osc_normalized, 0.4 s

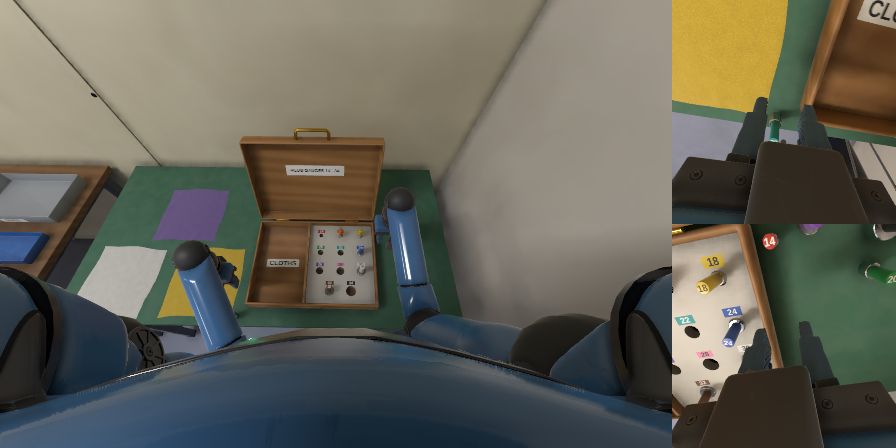R 470 -169 117, 0 0 -100, 0 -100 0, 32. L 315 336 117, 0 -1 -100, -1 -100 1, 35. Base. Head 0 60. Camera 97 0 874, 50 0 -87, 0 -100 0

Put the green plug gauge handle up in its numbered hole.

[0.106, -0.530, -0.006, 0.000, 0.000, 0.000, 0.32, 0.000, 0.000, 0.000, 0.000, 0.000, 0.000, 0.27, 0.000, 0.000, 0.000, 0.000, 0.000]
